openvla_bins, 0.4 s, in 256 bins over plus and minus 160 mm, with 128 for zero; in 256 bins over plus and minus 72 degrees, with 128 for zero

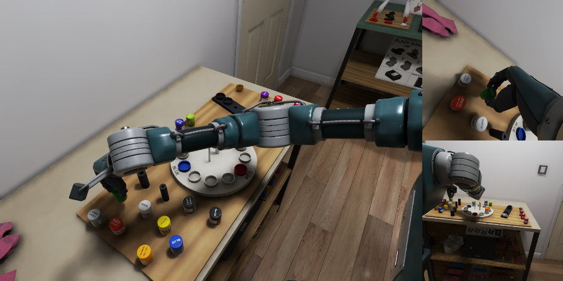R -234 122 618, 0 71 70, -79 -43 44, 22, tips 15 27 124, 25 64 126, 7 65 125, -10 40 60, -21 40 54. Base. Camera 609, -1 -71 -71

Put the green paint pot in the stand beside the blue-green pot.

166 74 145 128 128 127 19 128 126 129 128 129 128 128 128 128 128 128 127 128 129 127 128 128 128
